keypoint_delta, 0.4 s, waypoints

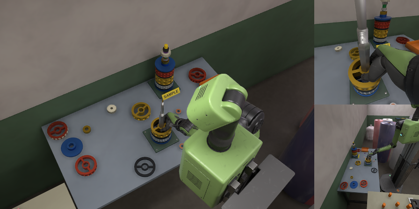R 51 1473 918, -56 83 -1, 0 1 100, 19, tips 13 24 124, 14 70 125, 6 46 62, -10 43 56. Base. Camera 1590, 1 81 58, 100 -2 0

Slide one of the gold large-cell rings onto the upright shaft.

R500508499501500516501499485t504516496i503484496m500499501r500499501 B500500500
